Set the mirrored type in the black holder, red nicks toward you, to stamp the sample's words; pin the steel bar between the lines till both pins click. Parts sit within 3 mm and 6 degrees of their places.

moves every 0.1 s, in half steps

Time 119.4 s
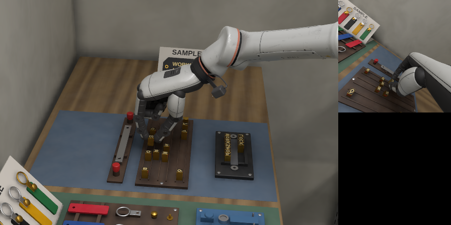C532 R496690531483599502402483511000t521551676i523582678m509562597r486558586l470557577e612604462

R575464494m500500496r500501496l500501497
R596480494m500500496r500501496l500501497
R604494494499498498500m500500496r500501496l500501497
R604502494498498497500m500500496
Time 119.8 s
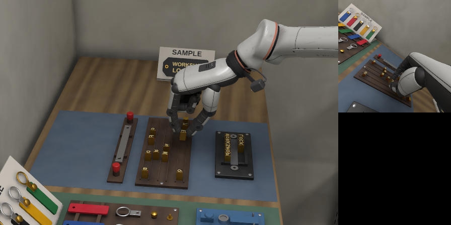C532 R517686530482598502402482511000t521551676i523582678m509562592r486559581l469558574e623603452

R604502494m500501497r499502498l500501498
R606502493
R607502495
R601508496
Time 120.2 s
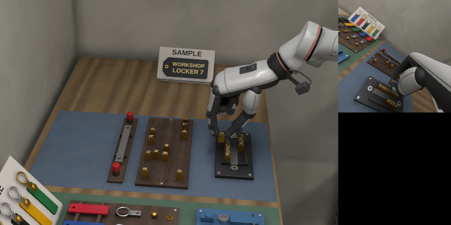C532 R540686529482598502402482511000t521551676i523582678m509563590r486560580l469559572e629604439

R589516496499498494500
R557528495
R521536497
R505528497
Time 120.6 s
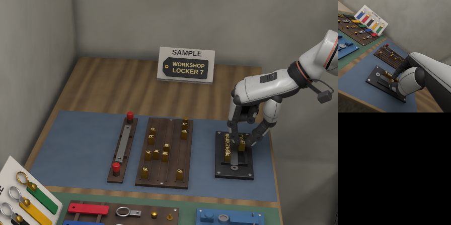C532 R550692528484599501402484510000t521551676i523582678m509563590r485560580l469559572e629605435

hold
R501500497499500498500
R501500497
R501502497500502500500
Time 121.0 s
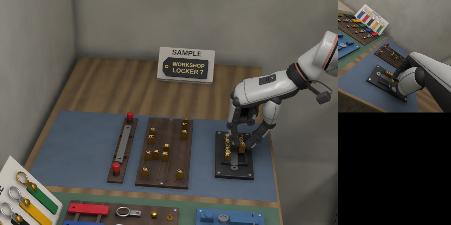C532 R550693528485599500402485510000t521551676i523582678m509563590r485560580l469559572e629605436

R500506500500506500500
R500508504501510497500
R502508503501508497500
R503506501
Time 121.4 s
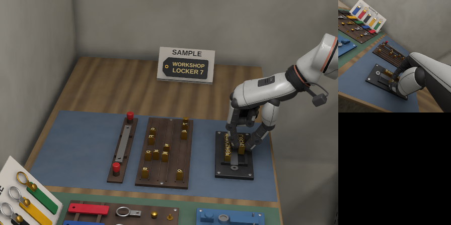C532 R550695529486599501402486516000t521551676i523582678m509563590r485560580l469559572e629605436

R502506499
R502508499
R501506502
R501502502
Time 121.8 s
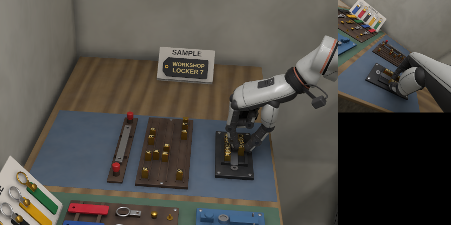C532 R550696530486599501402486516000t522552676i523582678m509563590r485560580l469559572e629605436

R501502502
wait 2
Rt501508498i500492498r500501499
Rt500503499i500497499r500501500
Rt500499500i500501500r500499500
Rt500499500r500499500
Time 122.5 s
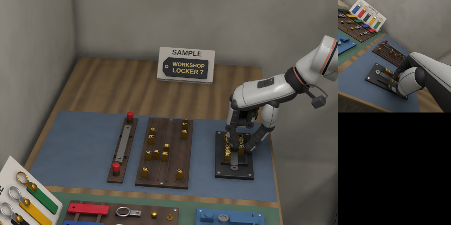C532 R550696530486599501402486516001t522550676i523583678m509563590r486560580l469559572e629605437

Rt500498500i500502500
hold
hold
hold
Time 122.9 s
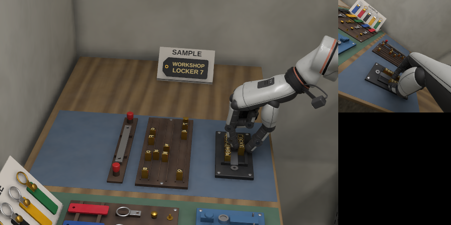C532 R550696530486599501402486516003t522549676i523583678m509563590r486560580l469559572e629605437

R501496497i500502500
R501476497
R497456495500504500500
R482458492499520498500t500499500m500500503r500499502l500499502
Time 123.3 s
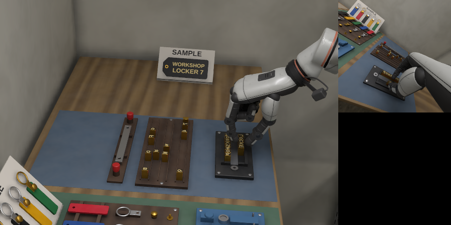C532 R549690530486599501403486519004t522549676i523585678m509563590r486559580l469559572e630605435

R463470491499534498500i499501500r501496504l500498505
R457482490501538497500t500498500m500499510r501498508l501497505
R462490489502534499500m500499506l500499505
R464496488502532499500t499499500r499499505l501499503
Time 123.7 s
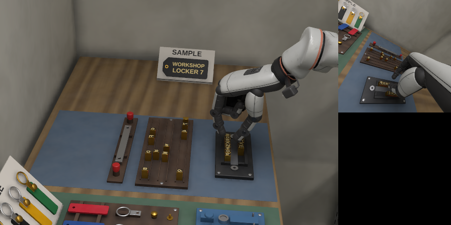C532 R541687529489599504411489544006t522547676i522586678m510562598r487557588l469556578e636607431

R465500490502532499500m499500503r499500503l501500502
R467498491500530500500r499500503l501500502
R469498490500528500500m500500503r500500503l500500502
R467498491502526499500m500500503r500500503l500500502
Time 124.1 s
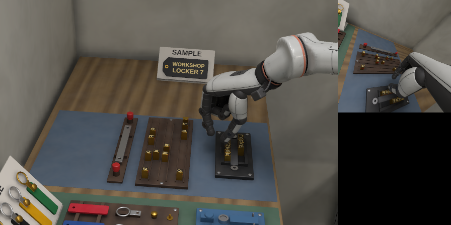C532 R534687528492600505422490562006t521547676i522586678m509562601r486556591l469556581e640607434

R467500491502526499500m500500503l500500502
R466500489500528500500m500500503r500501502l501500503
R465500490499532498500m500500503
R464500493499532498500
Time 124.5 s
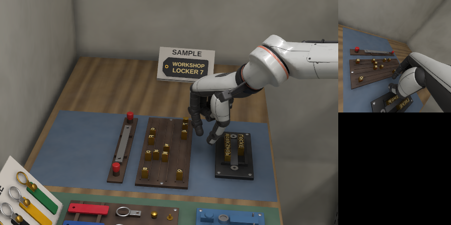C532 R527687526494600506437492577006t521547676i522586678m509562605r486557594l470556584e639605440

R461500492499534498500
R450500489497544499500
R440500488496554497500l500499500
R436500488496558497500
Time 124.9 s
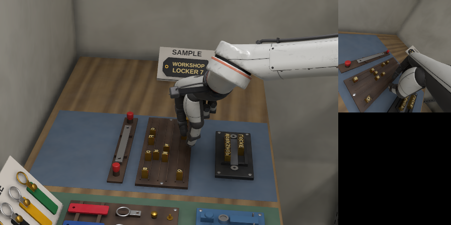C532 R515687525498600505471494596006t521547676i522586678m509562606r486557594l470555584e627603450

R439502489496556497500
R439504489496556497500
R446510489496550497500
R463522491496534497500
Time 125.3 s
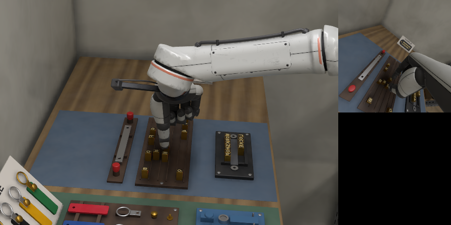C532 R502688523501600504510496599006t521547676i522586678m509562606r486557594l470555584e604605457

R481526495497518499500
hold
hold
R501500497500500500500
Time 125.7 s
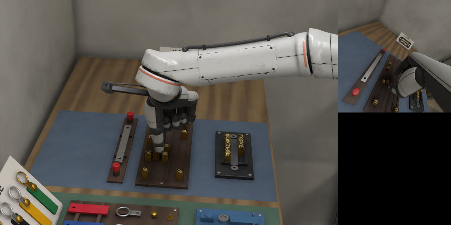C532 R501690523501600503515497599006t521547676i522586678m509562606r486557594l470555584e598607459

hold
R501500497
R499500498
R491506500
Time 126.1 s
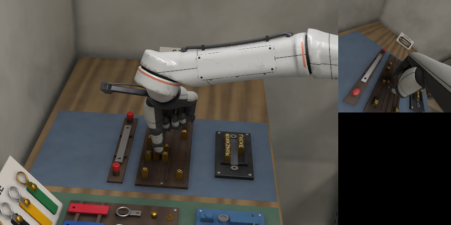C532 R500691523501600503515497599006t521547676i522586678m509562606r486557594l470555584e598607459

R488514502502498499500
R493518499
R499518498
R501516497
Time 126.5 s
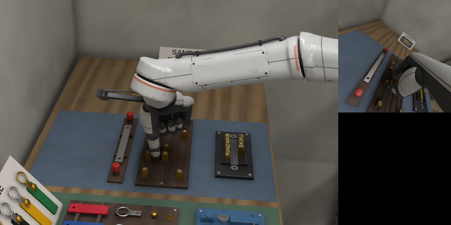C532 R498695524502600503514496599006t521547676i522586678m509562606r486557594l470555584e595608460

R501514497
R501508497
Rt500503501i500497501
R501500497
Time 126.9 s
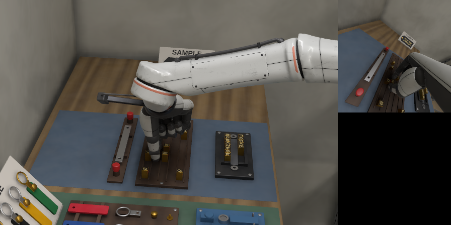C532 R498696524502600503514496599004t521548677i522585678m509562606r486557594l470555584e595608460

Rt500504500i500496500
Rt500506500i500493500
Rt500506500
Rt500501499i500498499
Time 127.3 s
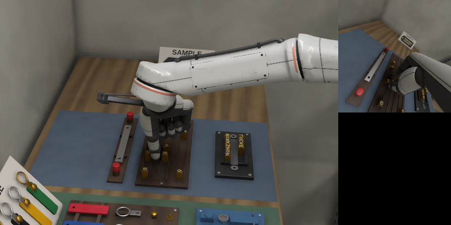C532 R498696523502600504514496599000t521551678i522581680m509562606r486557594l470555584e595608460

Rt501506497i501494497m500500498r500500498l501501499
Rt501511496i502489496m500499495r500500496l501501496
R503490498t501513496i502488496r500500496
R503468498m500500495r500500496l501501496
